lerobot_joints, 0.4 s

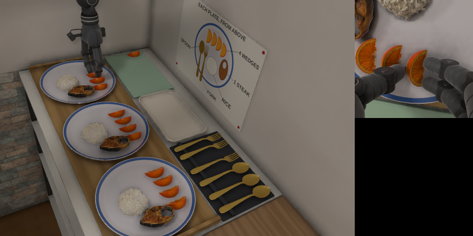R joints 90 19 -120 87 -69 2 94, 773 -114 41, -7 -14 -99, 43 89 -16, 23, tips 0 -24 177, 15 22 178, -15 22 178. Torso joints 861. Base. Camera -2 -874 771, 67 34 -66, 54 -84 12
{"j1.pos": 90.1, "j2.pos": 18.9, "j3.pos": -120.0, "j4.pos": 86.8, "j5.pos": -69.2, "j6.pos": 2.1, "j7.pos": 94.0, "grip.pos": 15, "thumb_x.pos": 0.0, "thumb_y.pos": -23.5, "thumb_z.pos": 177.0, "index_x.pos": 15.2, "index_y.pos": 21.8, "index_z.pos": 178.1, "middle_x.pos": -15.2, "middle_y.pos": 22.2, "middle_z.pos": 178.3, "t1.pos": 861.5, "forward.pos": 0.0, "left.pos": 0.0, "turn_left.pos": 0.0}

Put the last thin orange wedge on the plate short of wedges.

{"j1.pos": 91.1, "j2.pos": 19.1, "j3.pos": -119.7, "j4.pos": 87.5, "j5.pos": -69.9, "j6.pos": 2.3, "j7.pos": 93.1, "grip.pos": 28, "thumb_x.pos": 0.0, "thumb_y.pos": -34.0, "thumb_z.pos": 177.0, "index_x.pos": 15.2, "index_y.pos": 33.2, "index_z.pos": 178.1, "middle_x.pos": -15.2, "middle_y.pos": 32.6, "middle_z.pos": 178.3, "t1.pos": 861.6, "forward.pos": 0.0, "left.pos": 0.0, "turn_left.pos": 0.0}
